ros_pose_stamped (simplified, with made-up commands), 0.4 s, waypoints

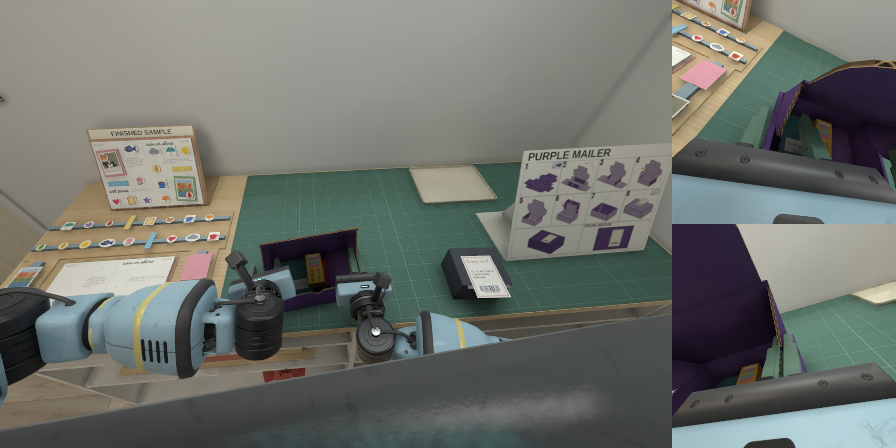R 467 -112 115, 100 -2 -6, -2 -100 -7, 2. L 450 91 130, 85 8 -53, 13 -99 7, 42. Base. Camera 105 -12 630, 66 -11 -74, -16 -99 0
right_pose: {position: {x: 0.4668, y: -0.1125, z: 0.1149}, orientation: {x: -0.727, y: 0.033, z: -0.686, w: 0.017}}
right_gripper: {position: 0.0023}
left_pose: {position: {x: 0.4495, y: 0.0912, z: 0.1304}, orientation: {x: -0.871, y: -0.076, z: -0.486, w: 0.001}}
left_gripper: {position: 0.0423}
base: {forward: 0.0000, left: 0.0000, turn_left: 0.000}

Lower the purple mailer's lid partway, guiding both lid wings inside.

right_pose: {position: {x: 0.4669, y: -0.1131, z: 0.1122}, orientation: {x: -0.730, y: 0.033, z: -0.682, w: 0.016}}
right_gripper: {position: 0.0000}
left_pose: {position: {x: 0.4505, y: 0.0908, z: 0.1303}, orientation: {x: -0.871, y: -0.075, z: -0.485, w: -0.001}}
left_gripper: {position: 0.0556}
base: {forward: 0.0000, left: -0.0001, turn_left: 0.000}
